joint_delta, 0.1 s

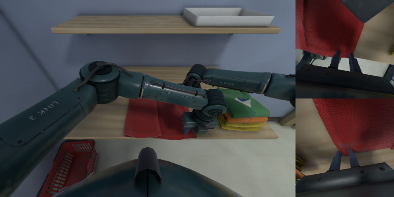R joints 85 39 -100 89 -107 67 55, 556 -194 801, 27 0 -96, 0 100 0, 24. L joints 88 -18 -103 77 83 -79 96, 358 -181 814, 14 0 -99, -1 -100 0, 27. Torso joints 325. Base. Head 0 45. Camera 111 0 1255, 71 0 -71, 0 -100 0

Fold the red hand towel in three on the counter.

R500500502489515506484511 L498498499497499501500509 B500500500
